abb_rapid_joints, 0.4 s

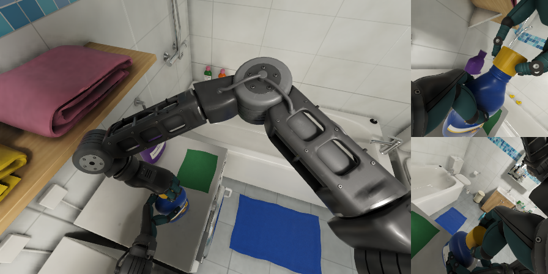R joints 101 15 -111 86 120 -106 -151, 445 -84 350, 0 0 -100, -79 -61 0, 43, tips 15 19 124, 21 77 125, 4 76 125, -12 71 122. L joints 12 27 -53 112 7 -30 93, 439 -83 232, 5 -88 -47, -100 -6 1, 58, tips 14 -15 124, 20 -88 126, 3 -89 126, -13 -88 122. Torso joints 566. Base. Camera 216 -48 872, 45 -39 -81, -65 -76 0
T_ROB_R: MoveAbsJ [101.1,15.2,-110.9,85.6,119.9,-106.2,-151.4], vmax, fine, tool0;
T_ROB_R: g_MoveTo 42.9;
T_ROB_R: Set_thumb [15.2,18.7,124.0];
T_ROB_R: Set_index [21.0,77.0,125.5];
T_ROB_R: Set_middle [4.3,76.2,125.2];
T_ROB_R: Set_ring [-12.4,71.2,121.7];
T_ROB_L: MoveAbsJ [11.8,27.4,-52.9,112.2,6.9,-30.5,92.9], vmax, fine, tool0;
T_ROB_L: g_MoveTo 58.1;
T_ROB_L: Set_thumb [14.3,-15.2,124.1];
T_ROB_L: Set_index [20.4,-88.0,125.8];
T_ROB_L: Set_middle [3.0,-88.5,125.5];
T_ROB_L: Set_ring [-13.1,-87.6,121.7];
Set_torso [566.4];
Set_base [0.0,0.0,0.0];

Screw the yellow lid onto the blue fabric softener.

T_ROB_R: MoveAbsJ [99.8,15.2,-111.2,85.3,119.3,-105.3,-150.7], vmax, fine, tool0;
T_ROB_R: g_MoveTo 26.5;
T_ROB_R: Set_thumb [18.3,50.1,115.0];
T_ROB_R: Set_index [20.0,55.9,120.4];
T_ROB_R: Set_middle [4.3,66.0,122.1];
T_ROB_R: Set_ring [-12.4,70.2,121.7];
T_ROB_L: MoveAbsJ [11.9,27.5,-52.8,112.4,6.9,-30.5,93.0], vmax, fine, tool0;
T_ROB_L: g_MoveTo 43.1;
T_ROB_L: Set_thumb [17.9,-45.3,116.3];
T_ROB_L: Set_index [20.6,-72.8,125.1];
T_ROB_L: Set_middle [4.1,-76.7,124.3];
T_ROB_L: Set_ring [-11.9,-83.1,121.5];
